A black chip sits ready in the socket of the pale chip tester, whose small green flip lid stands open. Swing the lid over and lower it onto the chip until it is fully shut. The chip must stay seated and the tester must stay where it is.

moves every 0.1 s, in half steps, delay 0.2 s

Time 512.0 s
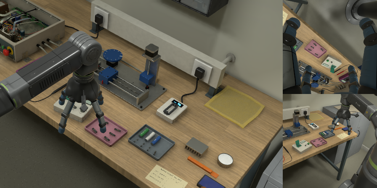C541 R486738497500600500421500561150t500414647i586500647m500586647r414500647e418699440

hold
Rt500508503i496500502m500496502r504500502
Rt500537510i481501507m500481507r519501507
Rt500568507i458503510m499458510r542502510
Rt500589489i447504507m499447507r553503507
Rt500575476i453503502m499453502r547502502
Rt500543479i471502499m500471499r529501499
Ri491501499m500491499r509500499
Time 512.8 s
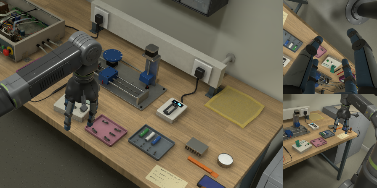C541 R486738497500600500421500561028t500498650i542503657m499542657r458502657e418699440

Rt500504497i502500500m500495498r499500500
Rt500499500i493498492m500491491r507499492
Rt500489506i493497474m501490474r507498474
Rt500483508i495496458m501495458r504498458
Rt500483508i508497463m501497462r492498463
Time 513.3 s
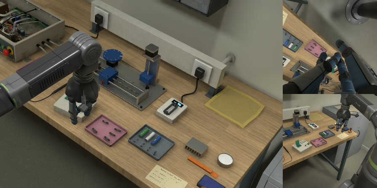C541 R486738497500600500421500561000t500521637i519503652m499525653r482502652e418699440

Rt500486507m501495473
Rt500491503m500503489
Ri503500497m500502495r497500497
Rt500496502
R498502512500498500500t500499501m500500498
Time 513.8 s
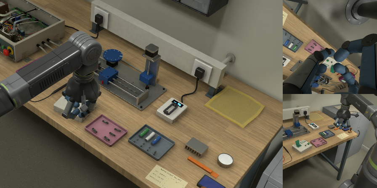C541 R486738497500600500421500561005t500502645i522500609m500523611r478500609e418699440

R495504534500494498500
R488510563499488496500t500501500
R484514591497484495500
R479520612497480493500
R477524624497478493500
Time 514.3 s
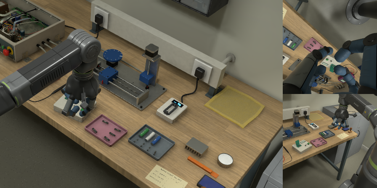C541 R485739504502600500418502558007t500500647i523500608m500523608r477500608e420699444

R476528628497478493500
R478532630497478493500
R478536628499478494500
R478542628499476492500
R477548626499476492500
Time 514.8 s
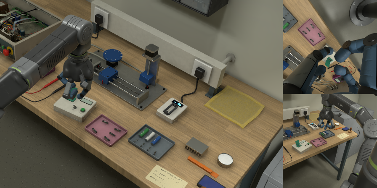C541 R480745531506600497410507543007t500500646i523500608m500523608r477500608e426702460

R477552624497476491500
R479556620497476493500
R478562618497476493500
R479566610499478494500
R480568602499480492500
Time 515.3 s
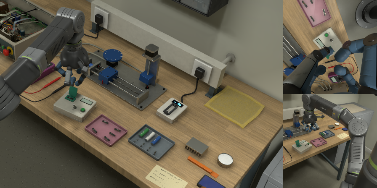C541 R476755558512599497404512526007t500500646i523500608m500523608r477500608e431709479

R485560585499482494500
R488550567499486496500
R494532542501490496500
R497518522
hold
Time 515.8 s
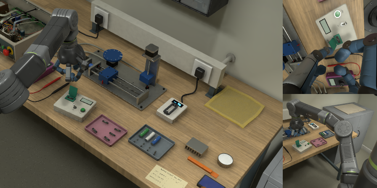C541 R472769577516599497402517513007t500500646i523500608m500523608r477500608e432717493

R500502500500500500500
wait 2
R502506502
R503516507e499502508
R504528511
R504536511
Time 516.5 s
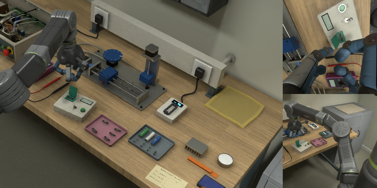C541 R472770579517598498402518511007t500500646i523500608m500523608r477500608e432717494

R503540509
R502540502
R497532493
R493522483
R488510476
